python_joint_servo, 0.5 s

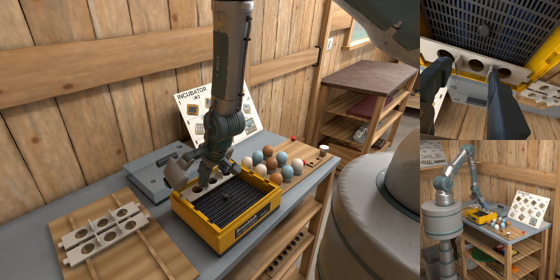R joints -36 48 127 -158 19 174, 454 265 945, 38 12 -92, -33 94 -1, 70. Torso joints 375. Base. Camera -115 449 1420, 82 -30 -49, -37 -93 -5
arm.servo_j([-0.620, 0.837, 2.212, -2.751, 0.327, 3.029])
arm.gripper.move(0.070)
torso.move(0.375)
base.move(0.000, 0.000, 0.000)

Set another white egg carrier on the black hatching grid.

arm.servo_j([-0.648, 0.779, 2.201, -2.621, 0.257, 2.924])
